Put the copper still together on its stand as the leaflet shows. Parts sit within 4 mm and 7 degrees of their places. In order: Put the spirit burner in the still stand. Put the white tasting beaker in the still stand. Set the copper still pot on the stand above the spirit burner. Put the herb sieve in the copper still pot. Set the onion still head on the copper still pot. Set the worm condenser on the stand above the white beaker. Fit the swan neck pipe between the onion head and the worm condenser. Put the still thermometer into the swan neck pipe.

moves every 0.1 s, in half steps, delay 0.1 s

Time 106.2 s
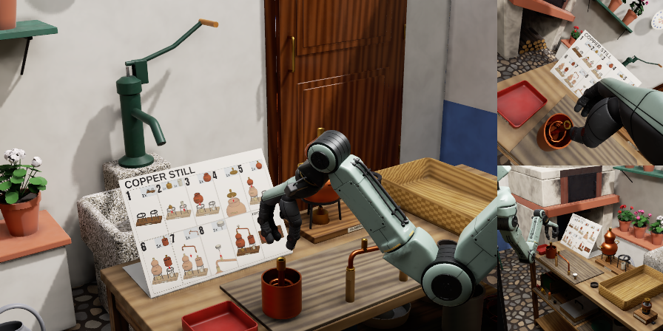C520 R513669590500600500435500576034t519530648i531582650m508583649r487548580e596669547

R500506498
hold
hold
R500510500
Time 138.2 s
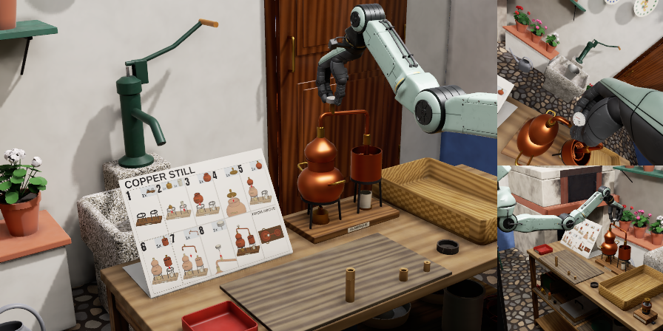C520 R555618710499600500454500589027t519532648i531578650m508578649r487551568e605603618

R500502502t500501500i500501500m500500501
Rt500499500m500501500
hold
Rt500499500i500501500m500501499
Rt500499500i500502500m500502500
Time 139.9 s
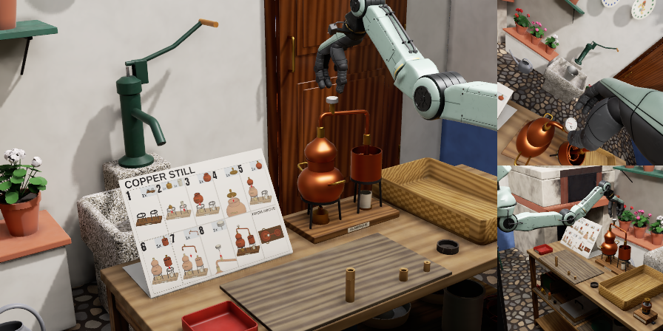C520 R555604711499600500454500589052t520521648i531591650m508592649r487548579e604591620

R502414500t500490500i500509500m500509500
R500424500t500493500
R500444500
R500466500
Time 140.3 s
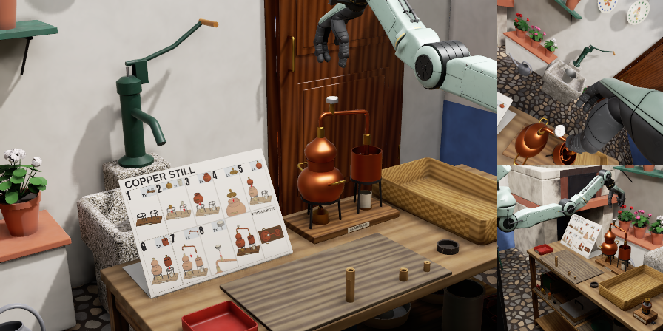C520 R555588710500600499454500589069t519512649i531600650m508600649r487548579e604575619

R500486500
R500496500
hold
hold
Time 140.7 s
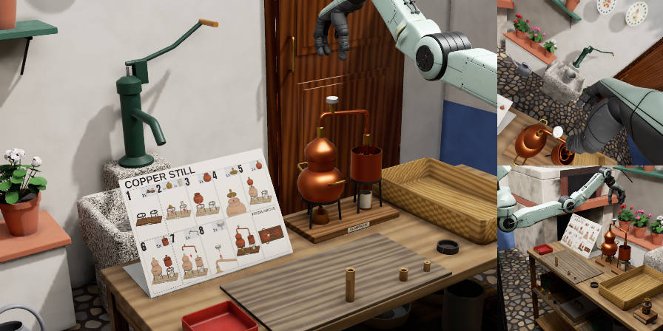C520 R555586710500600500454500589070t519512649i531600650m508600649r487548579e605573619

hold
hold
hold
hold
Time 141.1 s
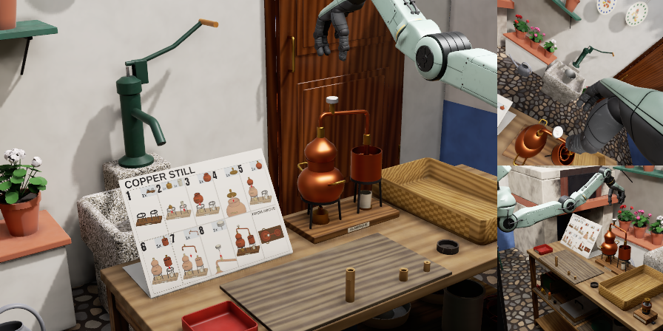C520 R555586710499600500454500589070t519512649i531600650m508600649r487548579e604573619

hold
hold
hold
hold
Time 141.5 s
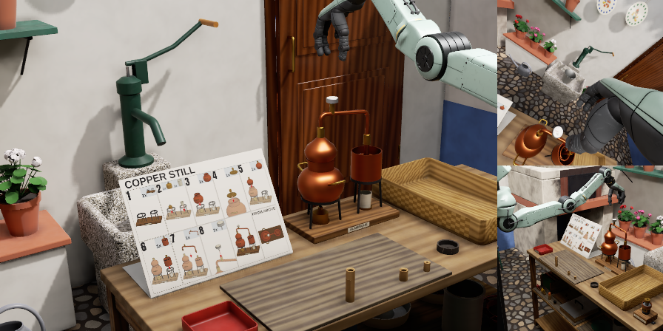C520 R555586710499600500454500589070t519512649i531600650m508600649r487548579e604573619

done
